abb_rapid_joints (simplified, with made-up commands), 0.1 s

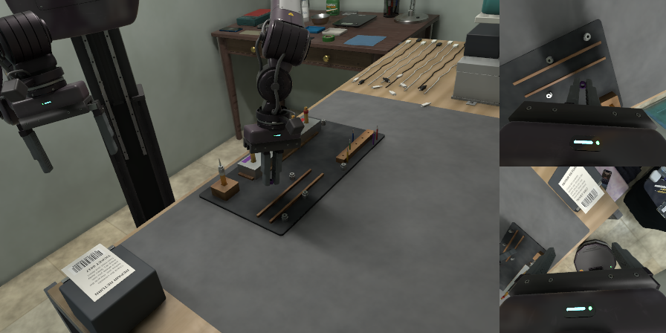R joints 10 -4 -24 113 2 -113 32, 460 -53 220, 16 7 -99, -16 -98 -10, 110. L joints 41 59 -63 90 -62 -15 -70, 466 293 56, 11 -18 -98, 3 -98 18, 11. Torso joints 837. Base. Camera 1133 91 539, -82 20 -54, 31 94 -13
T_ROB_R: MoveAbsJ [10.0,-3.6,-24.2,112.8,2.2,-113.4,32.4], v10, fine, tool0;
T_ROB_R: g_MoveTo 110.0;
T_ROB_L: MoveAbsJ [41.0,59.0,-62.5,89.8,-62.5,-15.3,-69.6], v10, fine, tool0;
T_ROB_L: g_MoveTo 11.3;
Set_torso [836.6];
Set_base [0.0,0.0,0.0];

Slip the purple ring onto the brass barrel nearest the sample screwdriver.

T_ROB_L: MoveAbsJ [37.9,65.7,-62.1,96.7,-57.6,-11.1,-77.2], v300, fine, tool0;
T_ROB_L: g_MoveTo 0.0;
Set_base [0.1,-0.1,0.0];
